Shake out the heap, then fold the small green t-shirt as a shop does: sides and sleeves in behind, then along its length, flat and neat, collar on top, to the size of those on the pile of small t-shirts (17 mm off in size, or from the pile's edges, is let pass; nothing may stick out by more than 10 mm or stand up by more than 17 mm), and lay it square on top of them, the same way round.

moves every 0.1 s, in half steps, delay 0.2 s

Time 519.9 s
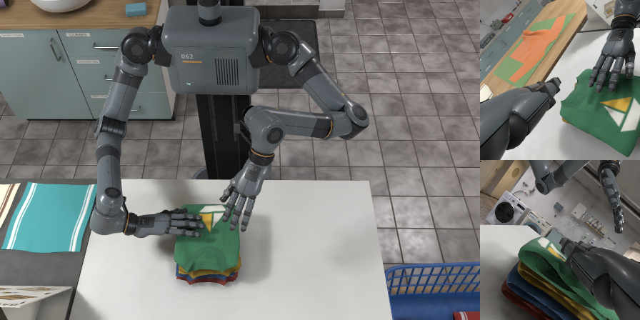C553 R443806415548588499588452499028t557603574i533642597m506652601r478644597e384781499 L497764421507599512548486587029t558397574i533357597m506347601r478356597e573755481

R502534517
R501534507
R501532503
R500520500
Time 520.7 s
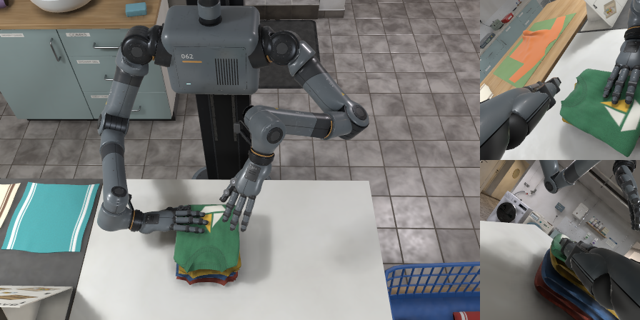C553 R444816422549587499587451499028t558603574i533642597m506653601r478645597e384785506 L497764421507599512548486587029t558397574i533357597m506347601r478356597e573755481

hold
hold
R500504500
Ri500499500
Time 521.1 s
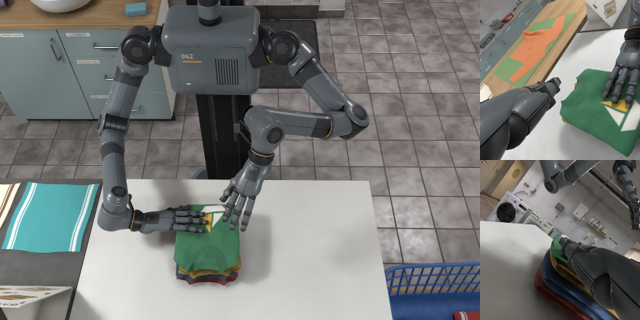C553 R444816422549587499587451499028t558603574i533643596m506653601r478644597e384785506 L497764421507599512548486587029t558397574i533357597m506347601r478356597e573755481

R500504500
Rm500500501
hold
hold
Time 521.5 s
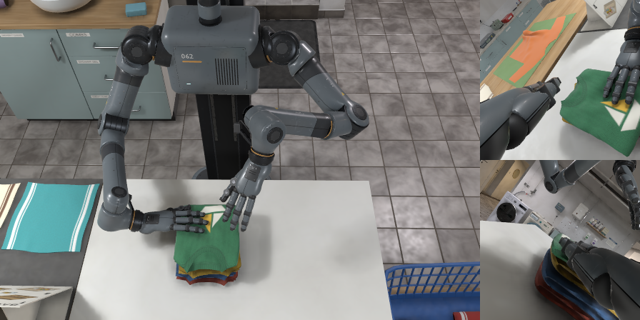C553 R444816422549587499587451499028t558603574i533643596m506653601r478644596e384785506 L497764421507599512548486587029t558397574i533357597m506347601r478356597e573755481

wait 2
R500504500r500499502
R500506500
Ri500500501
hold
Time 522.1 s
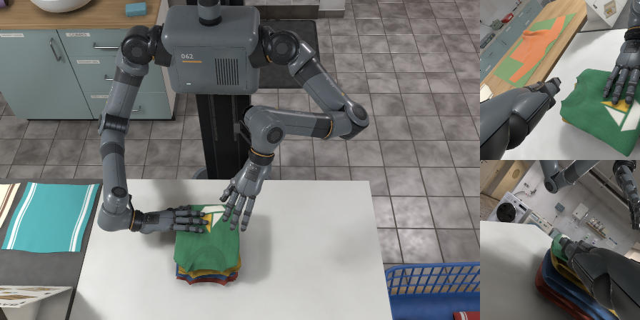C553 R444816422549587499587451499028t558603574i533643596m506653601r478644596e384785506 L497764421507599512548486587029t558397574i533357597m506347601r478356597e573755481

Rm500499501
hold
Ri500499501
R500502500
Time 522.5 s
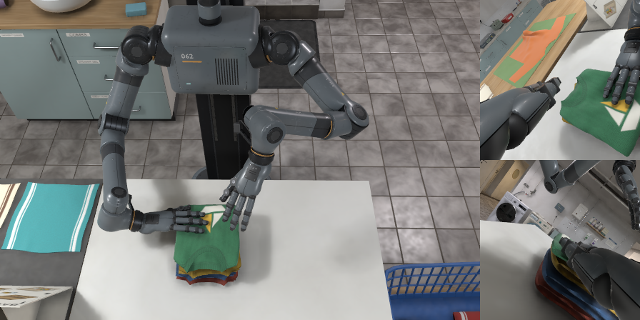C553 R444816422549587499587451499028t558603574i533643596m506653601r478644597e384785506 L497764421507599512548486587029t558397574i533357597m506347601r478356597e573755481

R496494500
R491482500
R488470501
R488462501
R488460501502502501500r500501499
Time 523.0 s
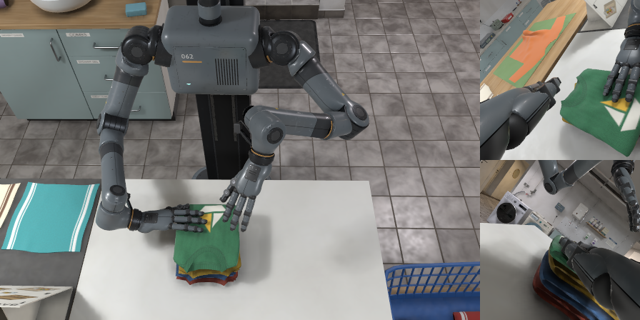C553 R443813422549587499587451499028t558603574i533642597m506652602r478644598e384784506 L497764421507599512548486587029t558397574i533357597m506347601r478356597e573755481

R491460500503504504500m500500499
R495460502503510506500
R496458500504516509500
R495456502506520510500m500501500
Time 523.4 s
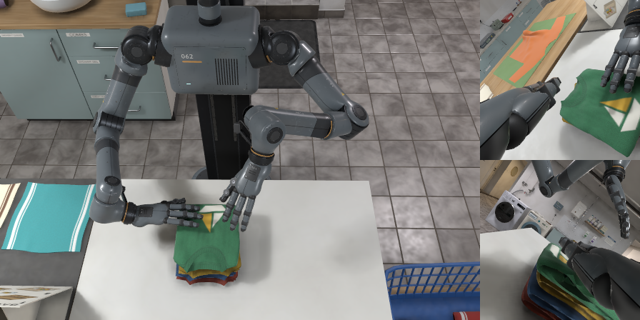C553 R440805422547588499588453496028t558603574i533642597m506652602r478644597e381783506 L497764421507599512548486587029t558397574i533357597m506347601r478356597e573755480

R496454500508522511500
R496454500507522513500
R497454501507522513500
R497456501507522513500
